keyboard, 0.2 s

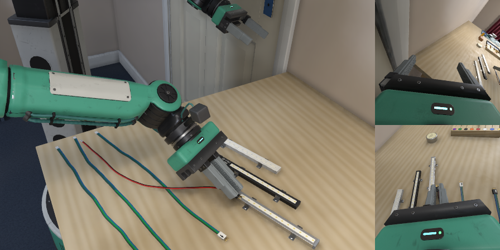R 83 492 443, 67 58 -47, -58 1 -81, 9. L 190 409 928, 73 39 -57, -53 -21 -82, 110. Camera 538, 0 61 79, 100 0 0

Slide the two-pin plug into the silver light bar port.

R> a14 w25 e3 x9
